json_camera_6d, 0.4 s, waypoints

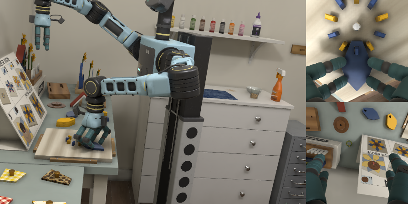R -485 -248 1476, -12 96 26, 35 29 -89, 112, tips 19 -66 131, 19 66 131, -19 66 131, -19 -66 131. L -216 158 1198, -12 96 26, 47 -17 86, 31, tips 19 23 109, 19 -24 110, -19 -24 109, -19 23 109. Base. Camera 1355, 12 -96 -26
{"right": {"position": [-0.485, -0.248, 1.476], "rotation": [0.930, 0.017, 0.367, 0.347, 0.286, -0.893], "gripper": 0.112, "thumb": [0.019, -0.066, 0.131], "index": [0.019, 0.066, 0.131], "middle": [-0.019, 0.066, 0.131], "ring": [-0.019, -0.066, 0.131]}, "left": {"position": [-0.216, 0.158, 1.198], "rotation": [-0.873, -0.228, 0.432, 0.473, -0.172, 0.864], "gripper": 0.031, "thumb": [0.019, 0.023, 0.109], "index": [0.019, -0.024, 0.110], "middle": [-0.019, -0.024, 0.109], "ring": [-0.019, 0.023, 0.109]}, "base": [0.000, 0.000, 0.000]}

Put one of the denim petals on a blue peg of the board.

{"right": {"position": [-0.485, -0.248, 1.476], "rotation": [0.930, 0.017, 0.367, 0.347, 0.285, -0.893], "gripper": 0.112, "thumb": [0.019, -0.066, 0.131], "index": [0.019, 0.066, 0.131], "middle": [-0.019, 0.066, 0.131], "ring": [-0.019, -0.066, 0.131]}, "left": {"position": [-0.216, 0.161, 1.199], "rotation": [-0.873, -0.229, 0.431, 0.472, -0.171, 0.865], "gripper": 0.035, "thumb": [0.019, 0.025, 0.110], "index": [0.019, -0.026, 0.111], "middle": [-0.019, -0.026, 0.110], "ring": [-0.019, 0.025, 0.110]}, "base": [0.000, 0.000, 0.000]}
